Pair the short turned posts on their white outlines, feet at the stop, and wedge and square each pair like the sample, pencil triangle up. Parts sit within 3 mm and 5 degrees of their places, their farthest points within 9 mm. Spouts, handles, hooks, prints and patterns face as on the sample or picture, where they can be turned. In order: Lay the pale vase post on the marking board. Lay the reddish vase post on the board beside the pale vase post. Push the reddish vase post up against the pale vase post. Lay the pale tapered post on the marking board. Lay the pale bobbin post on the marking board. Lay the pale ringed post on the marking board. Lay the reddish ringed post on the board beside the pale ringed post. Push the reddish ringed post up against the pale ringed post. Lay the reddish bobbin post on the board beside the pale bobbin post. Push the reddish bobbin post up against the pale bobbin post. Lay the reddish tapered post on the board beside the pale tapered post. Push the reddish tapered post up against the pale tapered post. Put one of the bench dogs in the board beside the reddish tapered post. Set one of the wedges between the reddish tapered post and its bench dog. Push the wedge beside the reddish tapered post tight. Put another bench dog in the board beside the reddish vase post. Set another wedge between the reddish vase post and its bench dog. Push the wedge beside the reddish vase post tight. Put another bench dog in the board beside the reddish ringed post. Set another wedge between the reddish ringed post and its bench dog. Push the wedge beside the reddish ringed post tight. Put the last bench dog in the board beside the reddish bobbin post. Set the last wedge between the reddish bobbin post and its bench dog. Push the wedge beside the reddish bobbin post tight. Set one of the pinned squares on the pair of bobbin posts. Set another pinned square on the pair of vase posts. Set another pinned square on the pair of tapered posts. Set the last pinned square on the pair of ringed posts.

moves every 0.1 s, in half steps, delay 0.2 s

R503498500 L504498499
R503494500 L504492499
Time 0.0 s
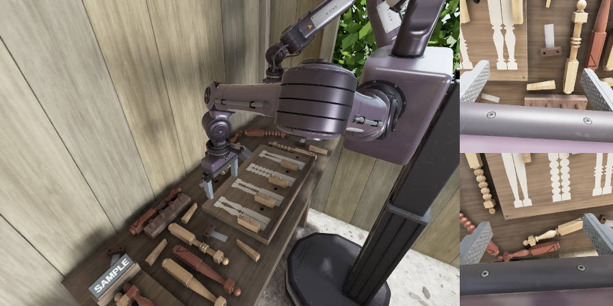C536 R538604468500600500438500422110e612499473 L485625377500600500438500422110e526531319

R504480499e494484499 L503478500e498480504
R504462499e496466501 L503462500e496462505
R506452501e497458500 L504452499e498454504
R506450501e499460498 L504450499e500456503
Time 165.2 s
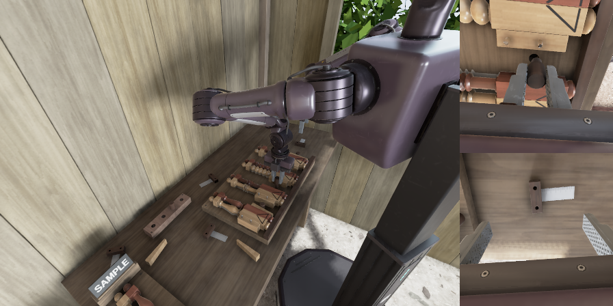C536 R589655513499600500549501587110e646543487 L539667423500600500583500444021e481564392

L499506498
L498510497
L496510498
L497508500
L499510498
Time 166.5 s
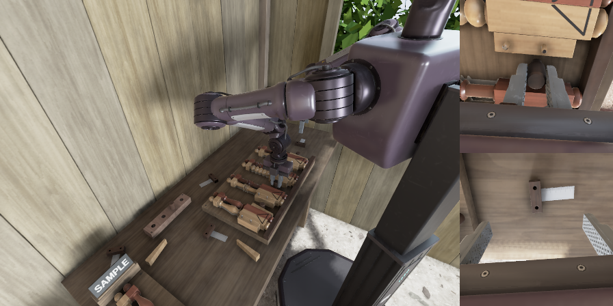C536 R589655513499600500549501587110e646543487 L538673423500600500583500444021e481567391

L500514497
L500514497
L500514497
L500512497
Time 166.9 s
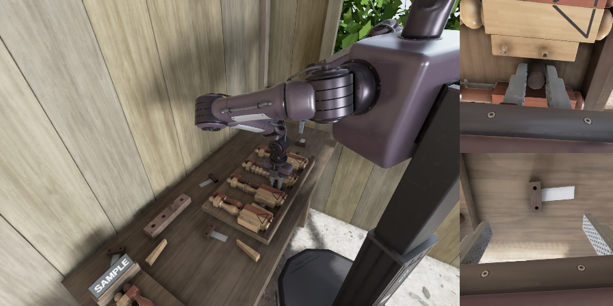C536 R589655513499600500549501587110e646543487 L538675423500600500583500444021e482569392

hold
hold
L500506497499500498500
L500500497499500498515
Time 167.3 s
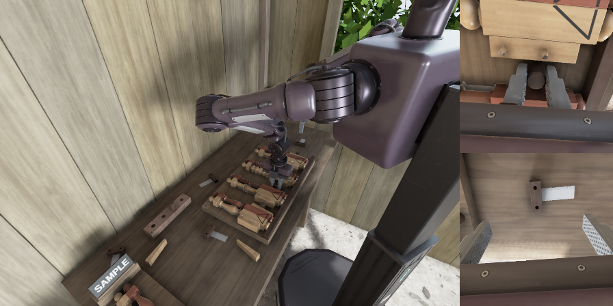C536 R589655513499600500549501587110e646543487 L538676423500600500583500444021e482569392

hold
hold
hold
hold
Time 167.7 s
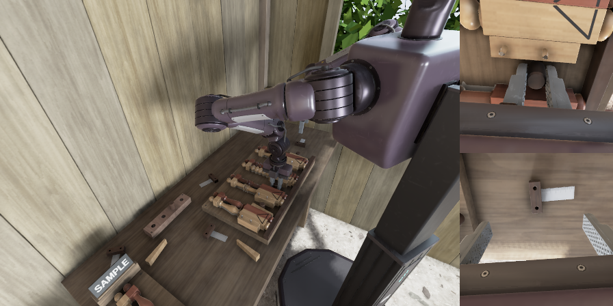C536 R589655513499600500549501587110e646543487 L538676423500600500583499444021e482569391

hold
hold
hold
L499482498
L498462497
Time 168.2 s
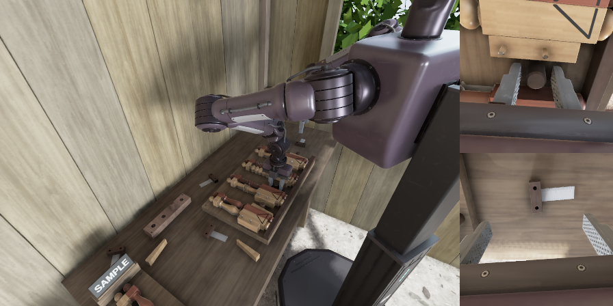C536 R589655513499600500549501587110e646543487 L538676423501600500583499444036e482569391

L493436493500496500500
L478418486500490500540
L452424470500480500540
L427444456498470501540
